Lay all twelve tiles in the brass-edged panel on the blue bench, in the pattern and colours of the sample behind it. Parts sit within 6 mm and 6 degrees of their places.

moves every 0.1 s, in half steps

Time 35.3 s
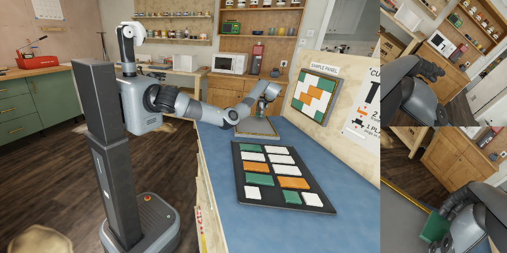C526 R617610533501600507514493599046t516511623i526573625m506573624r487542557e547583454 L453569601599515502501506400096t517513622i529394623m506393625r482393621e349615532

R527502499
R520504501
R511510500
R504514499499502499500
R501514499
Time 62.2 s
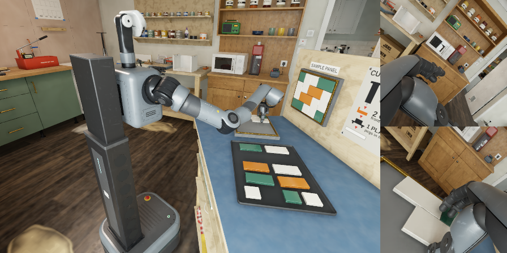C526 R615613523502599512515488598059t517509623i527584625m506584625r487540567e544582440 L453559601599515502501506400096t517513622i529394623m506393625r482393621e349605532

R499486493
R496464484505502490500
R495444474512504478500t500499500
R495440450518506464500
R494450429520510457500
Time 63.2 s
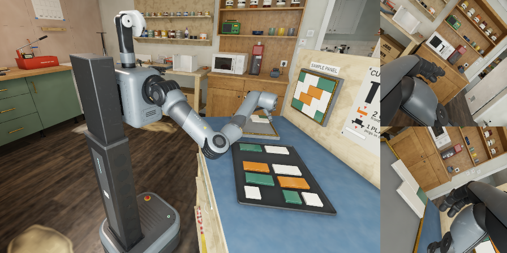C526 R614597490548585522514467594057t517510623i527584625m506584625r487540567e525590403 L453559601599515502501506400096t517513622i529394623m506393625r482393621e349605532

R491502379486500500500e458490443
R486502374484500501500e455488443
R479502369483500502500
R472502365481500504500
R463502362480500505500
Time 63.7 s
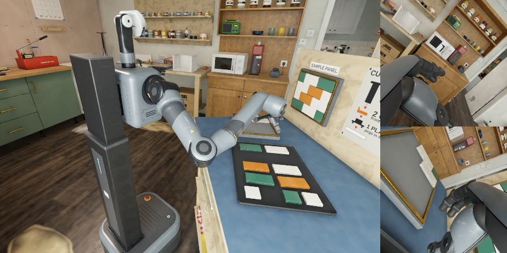C526 R609597455548587510514481597058t517510623i527584625m506584625r487540567e512588388 L453559601599515502501506400096t517513622i529394623m506393625r482393621e349605532

R455502358481500506500
R446502358481500506500
R437502359480500508500
R428504362480500508500
R421504366480500508500
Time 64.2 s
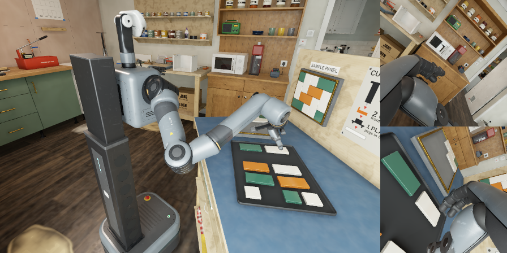C526 R592597417544589495514499599058t517510623i527584625m506584625r487540567e492586377 L453559601599515502501506400096t517513622i529394623m506393625r482393621e349605532

R415504371481500509500
R410510378484502515500e423480479
R412520388489502524500e431476482
R414530397499502531500
R424540407507504537500
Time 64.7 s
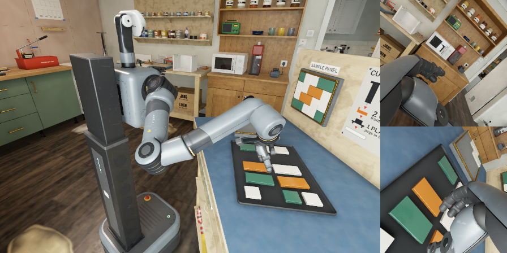C526 R568600386530594484514512598058t517510623i527584625m506584625r487540567e473582373 L453559601599515502501506400096t517513622i529394623m506393625r482393621e349605532

R440544427516504540500
R458542446520502539500
R476534468519500529500
R489524486512500519500
R497512494507502510500
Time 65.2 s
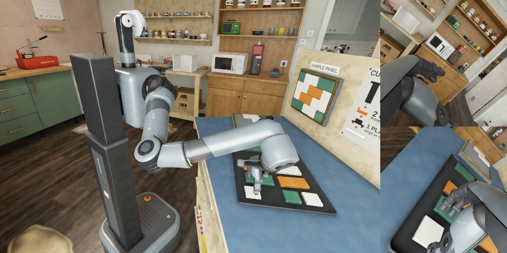C526 R557610374501600499514501599058t517510623i527584625m506584625r487540567e474579371 L453559601599515502501506400096t517513622i529394623m506393625r482393621e349605532

hold
R500500500500500500500
hold
R500502500
R501508501
R504518502
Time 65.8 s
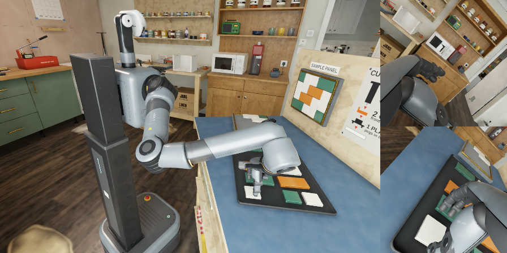C526 R557611374500600500514500599058t517510623i527584625m506584625r487540567e475579372 L453559601599515502501506400096t517513622i529394623m506393625r482393621e349605532

R503524500
R501526499
R500524500
R500520500t500503500i500498500m500497500
R500514500t500505500i500495500m500495500
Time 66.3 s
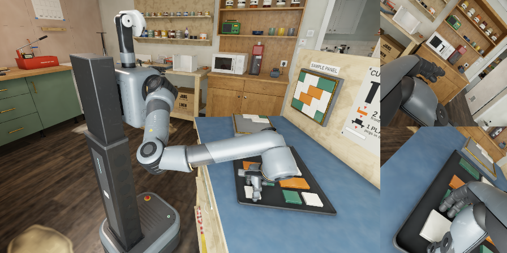C526 R557617374500600500514500599057t517510623i527583625m506584625r487540567e475581373 L453559601599515502501506400096t517513622i529394623m506393625r482393621e349605532

R500510500t500505500m500495500
Rt500505500i500495500m500494500
R500510500i500495500m500494500
Rt500505500i500495500m500494500
Ri500495500m500494500
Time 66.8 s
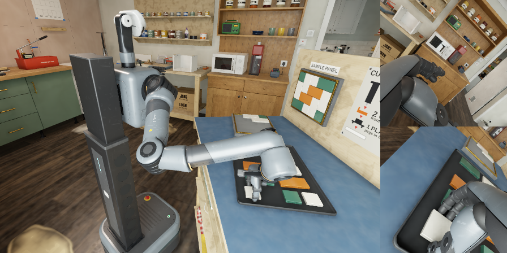C526 R557618374500600500514500599049t516511624i526577625m506576625r487540567e475582373 L452559602599515502501506400096t517513622i529394623m506393625r482393621e349605532

Rt500501500i499495500m500500499
Ri499494500
hold
Rt501506500i500498499m500497500
Rt501511500i500496499m500494500r500500498
Rt501515499i500494499m500493499r500500497
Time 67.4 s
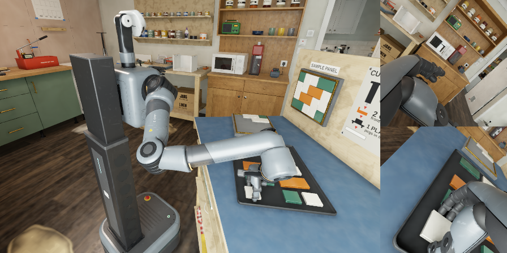C526 R557618374500600500514500599048t516511624i526576625m506576624r487540567e475582373 L452559602599515502501505400096t517513622i529394623m506393625r482393621e349605532

Rt501513499
Rt501514498i499493499m500494498r500500497
Rt501514499r500500497
Rr500500497
hold
Rm500494499r500500497
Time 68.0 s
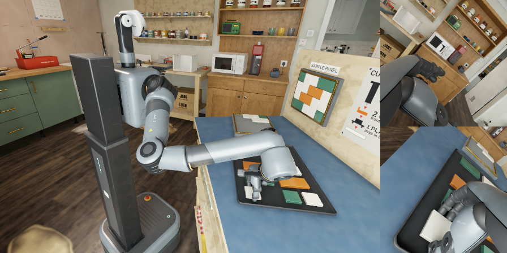C526 R557618374500600499514501599046t516512624i526575625m506575624r487540561e475582373 L452559602599515502501506400096t517513622i529394623m506393625r482393621e349605532

hold
R501508499
R501496499r500501498
R501478501501500499500
R507452510495500491500
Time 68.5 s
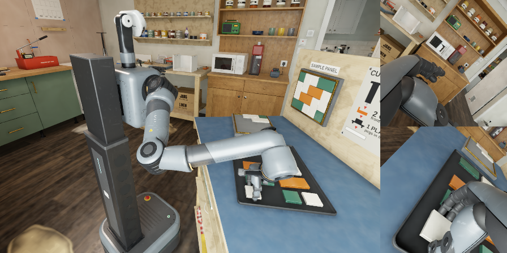C526 R557616374500600500514500599046t516512624i526575625m506575625r487541557e475581372 L453559601599515502501506400096t517513622i529394623m506393625r482393621e349605532

R515434525488500481500m500493498r500502499
R532428549483498470500
R550436571481496463500e500500500
R567456588486496459500
R576476601493496460500
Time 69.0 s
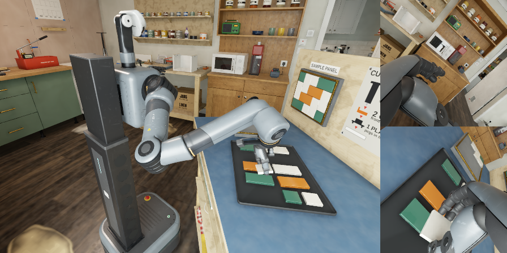C526 R570599388529595486514511598046t516512624i526575625m506575624r486543556e475581372 L453559601599515502501506400096t517513622i529394623m506393625r482393621e349605532

R580488609505498470500
R580494614513500482500
R577498620517500489500
R574500623519500491500
R568500625520500492500
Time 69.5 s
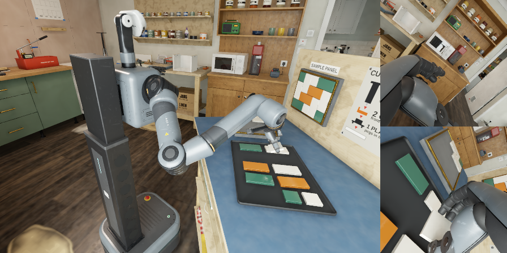C526 R592598420545589495514498599046t516512624i526575625m506575624r486543556e491587378 L453559601599515502501506400096t517513622i529394623m506393625r482393621e349605532

R561498629519500494500
R554498630520500495500
R548500630520500495500
R541500626519500496500
R536500623517500498500
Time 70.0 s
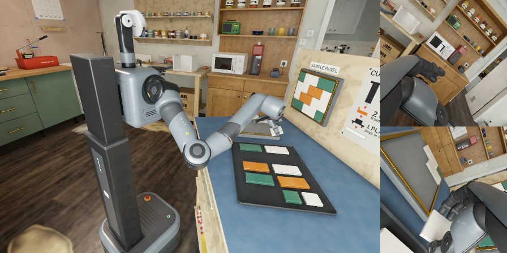C526 R607597456549587510514481597046t516512624i526575625m506575624r486543556e510590388 L453559601599515502501506400096t517513622i529394623m506393625r482393621e349605532

R530500620516500499500
R526500618514498500500
R523506615512496507500
R522514611509496516500
R521524604502492528500
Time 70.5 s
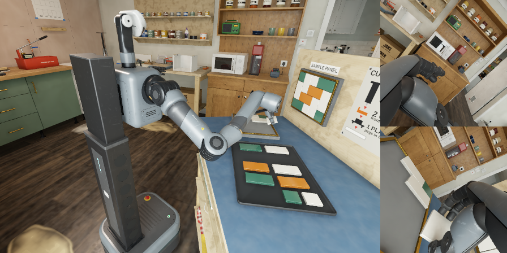C526 R614599488543587521513470595046t516512624i526575625m506575624r486543556e526590403 L453559601599515502501506400096t517513622i529394623m506393625r482393621e349605532

R522530594493490539500
R522532576487490545500
R517532556486490543500
R509526533488494534500
R504516516489496524500
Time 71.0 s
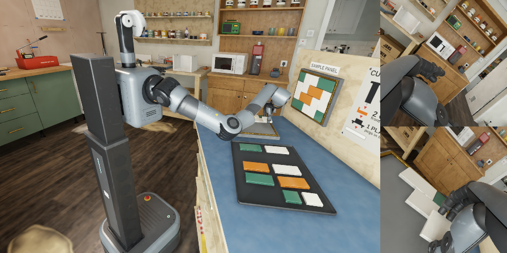C526 R617607506507599514514485598046t516512624i526575625m506575624r486543556e542581426 L453559602599515502501506400096t517513622i529394623m506393625r482393621e349605532

R501508504
hold
hold
hold
R501504501499502501500
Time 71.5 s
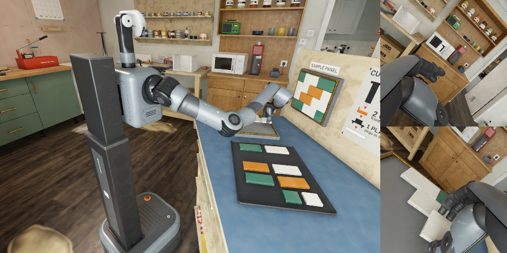C526 R617608507502599512513488598046t516512624i526575625m506575624r486543556e544579429 L453559601599515502501506400096t517513622i529394623m506393625r482393621e349605532

R504510504
R504514504
R503514500
R500512500
R500510500
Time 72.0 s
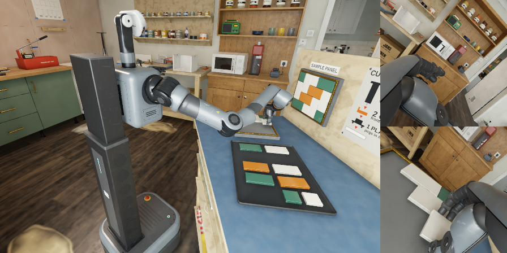C526 R618612507502599511514489598046t516512624i526575625m506575624r486543556e544580430 L453559601599515502501506400096t517513622i529394623m506393625r482393621e349605532

R503508500
R506506500
R506504500
Rt500510499i500496500m500495499
Rt500503500i500498500m500498500
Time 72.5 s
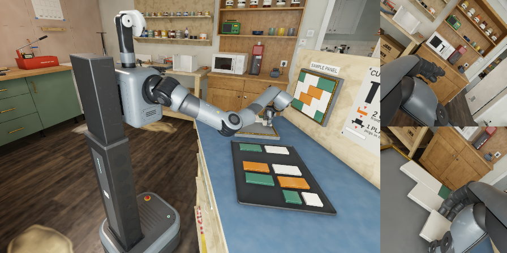C526 R619613507502599511514489598046t517512624i526575625m506575624r486543556e544580431 L453559601599515502501506400096t517513622i529394623m506393625r482393621e349605532

Rt500499500i500501500m500501500
Rt500499500m500501500
Rt500499500i500502500m500502500
Rt500498500i500502500m500503500
Rt500495500i501507500m500507500r500499502
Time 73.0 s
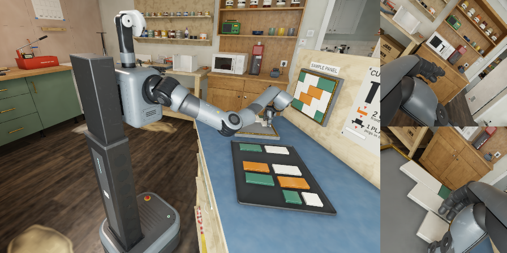C526 R619613507502599511514489598051t517510624i526577625m506577625r486543556e544580431 L453559601599515502501506400096t517513622i529394623m506393625r482393621e349605532

Rt500498500r500499505
Rt500501500r500499505
Rm500502500r500499505
Rr500499505
R500500503r500499504
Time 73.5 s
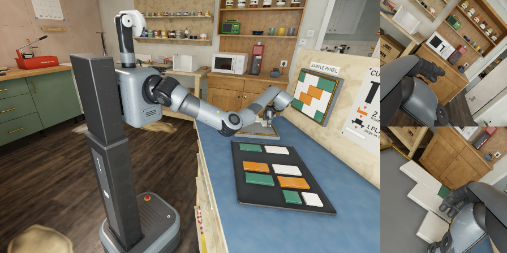C526 R619613507502599511514489598058t517509624i527583625m506584625r487541563e544580431 L453559601599515502501506400096t517513622i529394623m506393625r482393621e349605532

R500500506r500499503
R500500508
R501500510
hold
R500500503
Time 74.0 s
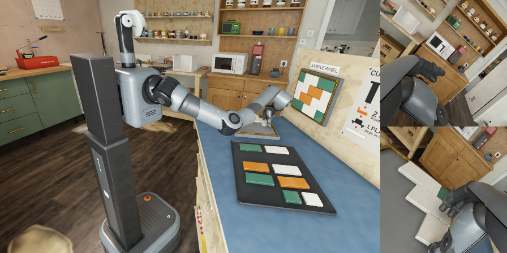C526 R619613509502599511514489598058t517509624i527583625m506584625r487540566e544580433 L453559601599515502501506400096t517513622i529394623m506393625r482393621e349605532

R501500501
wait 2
Rt500502500
hold
R500496497t500502499
R499486493500502497500
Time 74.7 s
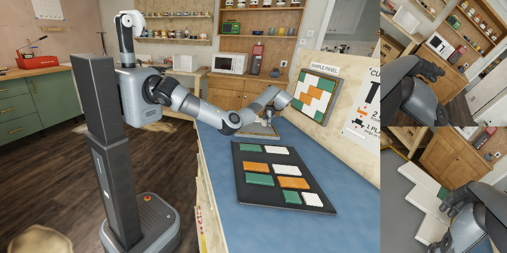C526 R619613509502599511514489598058t517509624i527583625m506584625r487540566e544580433 L453559601599515502501506400096t517513622i529394623m506393625r482393621e349605532

R493462484503502489500
R487444471509504478500t500499500
R479440446515506464500
R471450423517510454500
R465468407511512454500
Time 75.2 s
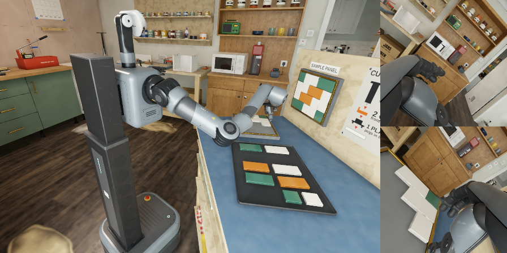C526 R617601501523595518515478596057t517510623i527583625m506584625r487540566e535584412 L453559602599515502501506400096t517513622i529394623m506393625r482393621e349605532

R464484397507510458500
R465494390498508472500
R467500389491506487500
R465502387486502497500
R465504384484502501500
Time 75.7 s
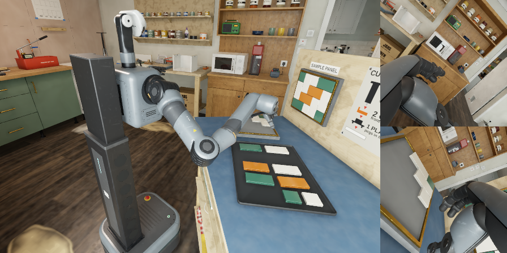C526 R607597469550585514515475596057t517510623i527583625m506584625r487540566e513588389 L453559601599515502501506400096t517513622i529394623m506393625r482393621e349605532

R461502383484502501500
R456502380483502502500
R451504381483500505500
R449504381481500506500
R446504381481502506500
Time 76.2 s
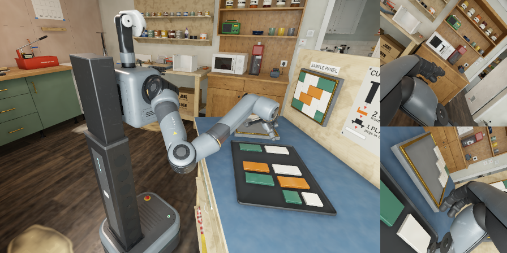C526 R594597436548587501516490598057t517510623i527583625m506584625r487540566e494586378 L453559601599515502501506400096t517513622i529394623m506393625r482393621e349605532

R442504379483502508500
R439510382484502515500
R439518385487502524500
R443530389495502535500
R449540399501502542500
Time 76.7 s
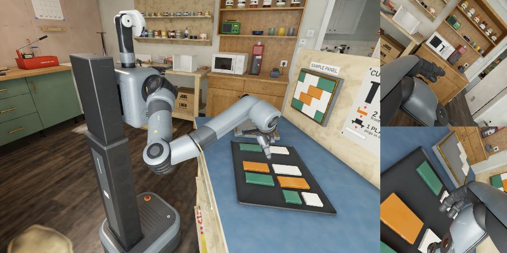C526 R577600405533594490518504598057t517510623i527583625m506584625r487540566e478582373 L453559601599515502501506400096t517513622i529394623m506393625r482393621e349605532

R459544418509502544500
R471542440513502540500
R484532463513500532500
R494522481509500522500
R497512494505500511500
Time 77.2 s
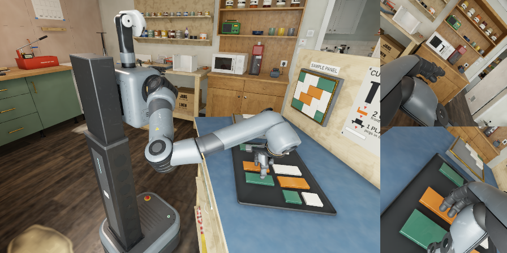C526 R569610391502600500518500598057t517510623i527583625m506584625r487540566e481579372 L453559601599515502501506400096t517513622i529394623m506393625r482393621e349605532

hold
R500500500
hold
R501502499
R501510499
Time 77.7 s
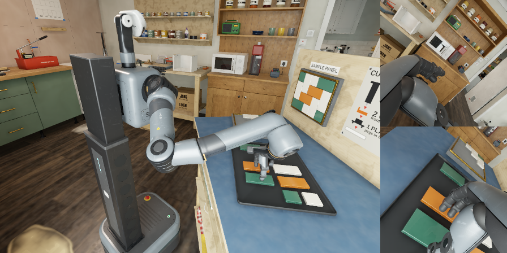C526 R568611391500600500518500598057t517510623i527583625m506584625r487540566e482579372 L453559601599515502501506400096t517513622i529394623m506393625r482393621e349605532

R504518499499500501500
R504524499
R504526499
R501524499
R500520500t500504501i500497500m500497500
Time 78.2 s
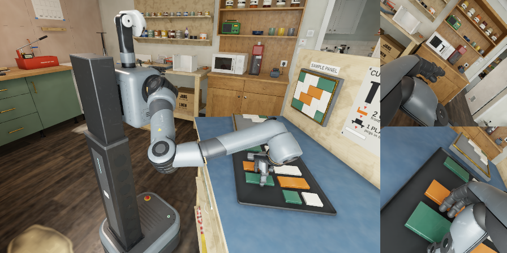C526 R569617391500600500518500598057t517510623i527583625m506584625r487540566e483581373 L453559601599515502501506400096t517513622i529394623m506393625r482393621e349605532

R500514500t500506501i500495500m500495500
R500510500t500505500m500495500
Ri500495500m500495500
Rt500504500i500495500m500495500
Rt500505500m500495500
Rt500501500i500495500m500501500
Ri499494500m500501500
Ri500499500m500499500
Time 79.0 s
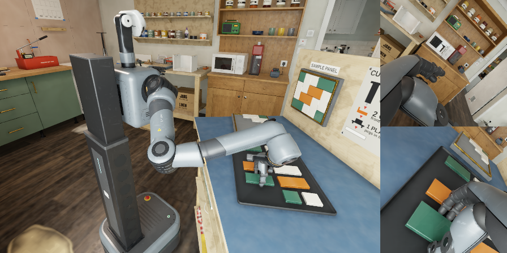C526 R569618391500600500518500598049t516511624i526576625m506577625r487540566e483581373 L452559601599515502501506400096t517513622i529394623m506393625r482393621e349605532

Rt501507499i500497499m500496499
Rt501512499i500496499m500494499r500500497
R500506497t501514499i500494499m500494498
R500494500r500500497
R501478501499502499500t501514499i499494499m500494499r500500497
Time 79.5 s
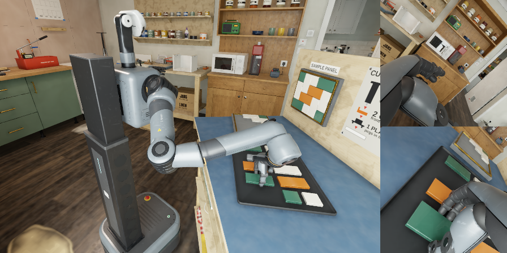C526 R569618391500600500518500598046t517513623i526576625m506576624r487540563e482581373 L453559601599515502501506400096t517513622i529394623m506393625r482393621e349605532

R505452511496506496500r500500497e497482491
R509432530493512493500e496480490
R521428560489524486500m500493498r500500497e495488494
R534436586488536478500
R543454605492546474500
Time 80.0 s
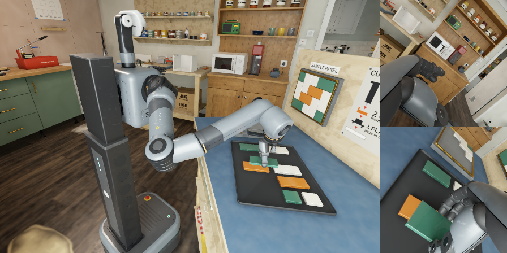C526 R575602402510599490536506593046t517513624i526576624m506575625r487540559e482578371 L453559601599515502501506400096t517513622i529394623m506393625r482393621e349605532

R547472615499552473500r500501498
R551486619508552473500
R553496621516554476500
R553500621520554481500r500502499
R554500619520552484500
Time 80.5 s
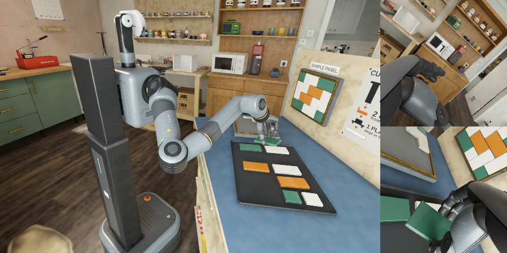C526 R588598431524596488573491568046t517513624i526575624m506575624r487541557e491583376 L453559601599515502501506400096t517513622i529394623m506393625r482393621e349605532

R554500619522552485500
R554500619522552488500e598542575
R556506618520550492500
R557514616520548498500
R557524611520548506500
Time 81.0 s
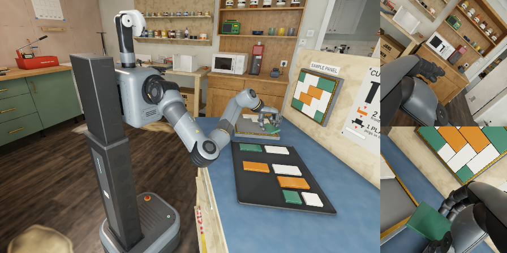C526 R605600466528596494595473519046t517513624i526575624m506575624r486543556e518592397 L453559601599515502501506400096t517513622i529394623m506393625r482393621e349605532

R555530602517544515500
R545534586512536522500
R533534565508528523500
R520526539505518517500
R509516516502508511500
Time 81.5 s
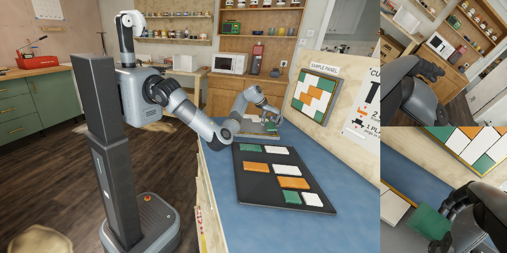C526 R615608487510599497598489486046t517513624i526575624m506575624r486543556e534594424 L453559602599515502501506400096t517513622i529394623m506393625r482393621e349605532

R503508503501502507500
hold
hold
hold
R500500503
R500500503
